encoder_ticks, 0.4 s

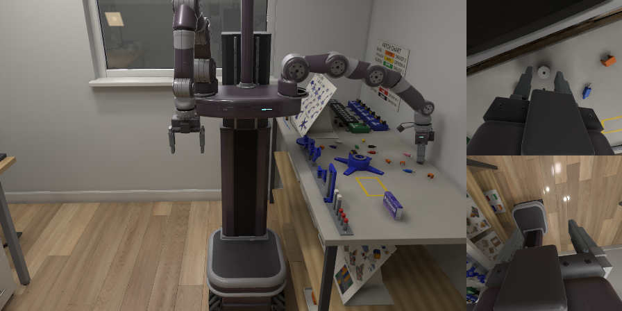R joints 8 18 24 123 0 16 -9, 343 -229 192, 0 0 -100, 0 -100 0, 94. L joints 88 85 6 36 6 45 -31, 96 768 33, 7 12 -99, 87 -50 0, 46. Torso joints 796. Base. Camera 1550 -84 725, -91 1 -42, 2 100 -1
2143,2251,2318,3446,2050,2226,1951,94,3050,3017,2122,2459,2112,2563,1690,46,796,0,0,2048

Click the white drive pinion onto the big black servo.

2144,2252,2318,3446,2050,2226,1950,94,3048,3078,2095,2410,2110,2575,1694,46,796,0,0,2048
